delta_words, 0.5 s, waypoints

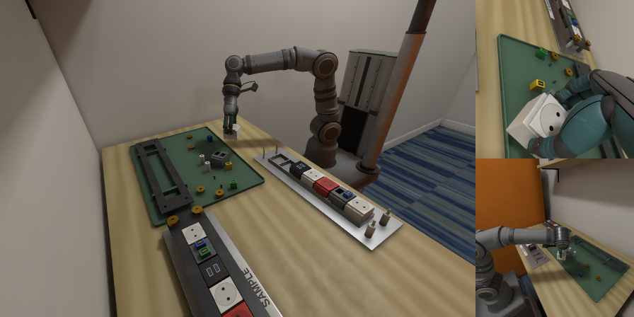R -32 346 723, 0 100 0, -26 0 -97, 40, tips 13 12 105, 17 65 105, 3 65 105. Base. Camera 453, -2 55 83, 100 3 0

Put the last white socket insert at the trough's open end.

R right 128 up 2 near 60 ccw 36 close 14t500525494i500483496m500491498 B500500500
